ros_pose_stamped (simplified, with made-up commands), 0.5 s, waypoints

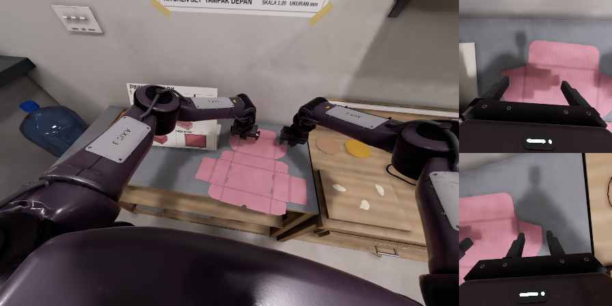R 672 -159 44, 27 5 -96, -4 -100 -6, 45. L 676 55 45, 41 -1 -91, -3 -100 0, 110. Base. Head 13 54. Camera 130 16 656, 56 13 -82, 22 -98 0
right_pose: {position: {x: 0.6717, y: -0.1588, z: 0.0445}, orientation: {x: -0.990, y: 0.025, z: -0.135, w: 0.028}}
right_gripper: {position: 0.0454}
left_pose: {position: {x: 0.6763, y: 0.0548, z: 0.0455}, orientation: {x: 0.978, y: -0.015, z: 0.209, w: 0.003}}
left_gripper: {position: 0.1100}
base: {forward: 0.0000, left: 0.0000, turn_left: 0.000}
head: {pan: 0.220, tilt: 0.949}

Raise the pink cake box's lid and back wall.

right_pose: {position: {x: 0.6716, y: -0.1586, z: 0.0419}, orientation: {x: -0.989, y: 0.025, z: -0.141, w: 0.031}}
left_pose: {position: {x: 0.6766, y: 0.0543, z: 0.0438}, orientation: {x: 0.976, y: -0.014, z: 0.216, w: 0.006}}
base: {forward: 0.0001, left: -0.0001, turn_left: 0.000}
